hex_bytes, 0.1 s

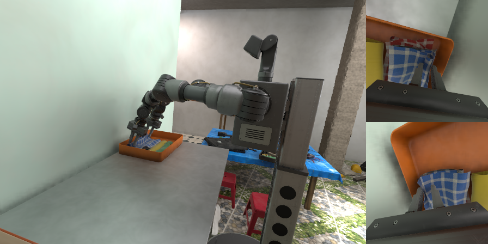R -213 393 1309, -32 94 10, 90 33 -28, 21. L -271 393 1121, -32 94 10, -90 -33 28, 21. Base. Camera 452, 2 21 98, 100 -8 0

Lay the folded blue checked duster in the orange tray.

8037EC80981C80F7F7C367FF8177FD800800800C1E800800800
